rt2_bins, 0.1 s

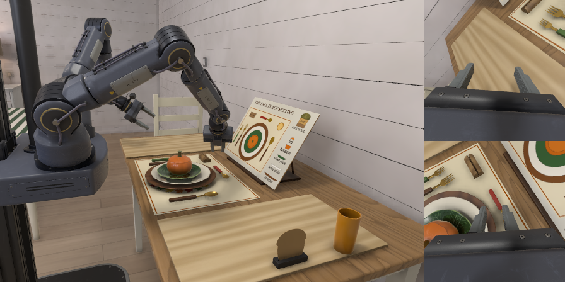R 605 -5 123, 26 54 -80, 91 -42 1, 30. L 405 437 152, 81 -12 -57, -49 -67 -56, 79. Base. Camera 155 -1030 478, 37 89 -28, 93 -37 4

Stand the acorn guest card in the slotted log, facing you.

0 126 109 131 128 128 117 185 128 128 128 128 128 128 71 128 128 128
